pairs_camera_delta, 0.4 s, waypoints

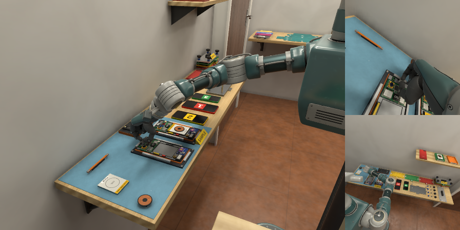R -106 95 886, 0 88 48, -88 -23 42, 0, tips 18 36 107, 19 54 108, 7 45 62, -10 43 56, -22 42 51. Base. Camera 1325, 0 -88 -48

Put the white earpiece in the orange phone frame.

position x=+0 y=+6 z=+4 rotation rx=+0.0 ry=-0.6 rz=-0.1 thumb thumb_x=+1 thumb_y=+6 thumb_z=-3 index index_x=+1 index_y=-6 index_z=-4 middle middle_x=+0 middle_y=-1 middle_z=+1 ring ring_x=+0 ring_y=+0 ring_z=+0 little little_x=+0 little_y=+0 little_z=+0 | base forward=+0 left=+0 turn_left=+0.0
